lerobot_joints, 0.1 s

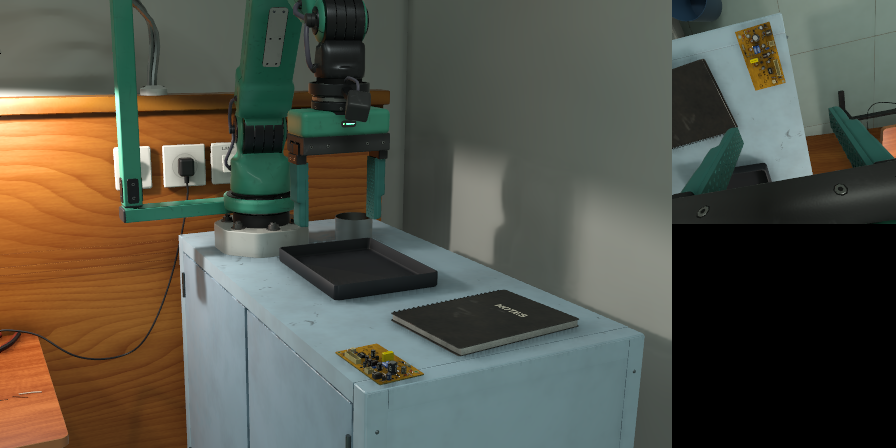R joints 11 33 78 70 -11, 526 -99 180, -1 0 -100, 1 -100 0, 85. Camera 1346 -500 380, -88 43 -23, 44 90 1
{"j1.pos": 10.6, "j2.pos": 32.6, "j3.pos": 77.7, "j4.pos": 70.0, "j5.pos": -11.5, "grip.pos": 77}

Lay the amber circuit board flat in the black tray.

{"j1.pos": 8.5, "j2.pos": 40.3, "j3.pos": 74.6, "j4.pos": 65.0, "j5.pos": -9.9, "grip.pos": 77}
